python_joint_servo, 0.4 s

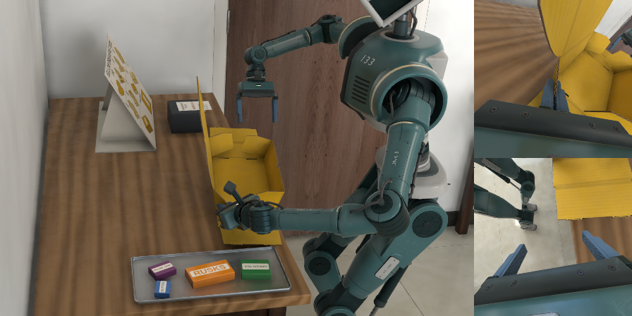R joints 37 81 -52 110 106 -70 97, 358 -314 88, -5 47 -88, 97 22 6, 110. L joints 28 56 -53 92 -45 32 -75, 488 174 47, 41 -84 -36, -84 -50 22, 2. Torso joints 401. Base. Camera 576 1699 976, -7 -89 -46, -100 6 4
right.servo_j([0.643, 1.410, -0.903, 1.923, 1.850, -1.222, 1.686])
right.gripper.move(0.110)
left.servo_j([0.488, 0.976, -0.930, 1.612, -0.783, 0.559, -1.306])
left.gripper.move(0.002)
torso.move(0.401)
base.move(0.000, 0.000, 0.000)

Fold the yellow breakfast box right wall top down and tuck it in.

right.servo_j([0.549, 1.416, -0.947, 1.869, 1.923, -1.104, 1.702])
left.servo_j([0.474, 0.968, -0.913, 1.604, -0.767, 0.569, -1.331])
left.gripper.move(0.000)
